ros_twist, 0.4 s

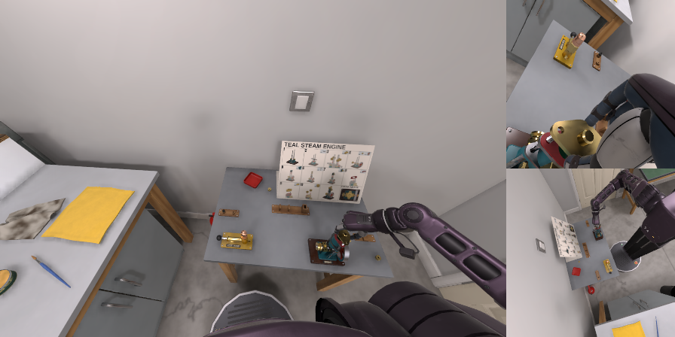R 280 -349 207, 1 3 -100, 51 86 3, 21, tips 13 15 104, 13 61 105, 5 37 52, -9 36 47, -18 35 42. Base. Camera 127 -17 769, 65 -11 -75, -17 -99 0

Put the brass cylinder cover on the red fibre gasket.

twist: {linear: {x: 0.001, y: -0.001, z: -0.007}, angular: {x: 0.00, y: 0.00, z: 0.01}}
gripper: {position: 0.006}
thumb: {thumb_x: 0.000, thumb_y: 0.000, thumb_z: 0.000}
index: {index_x: 0.000, index_y: 0.000, index_z: 0.000}
middle: {middle_x: 0.000, middle_y: 0.000, middle_z: 0.000}
ring: {ring_x: 0.000, ring_y: 0.000, ring_z: 0.000}
little: {little_x: 0.000, little_y: 0.000, little_z: 0.000}
cmd_vel: {linear: {x: 0.000, y: 0.000}, angular: {z: 0.000}}
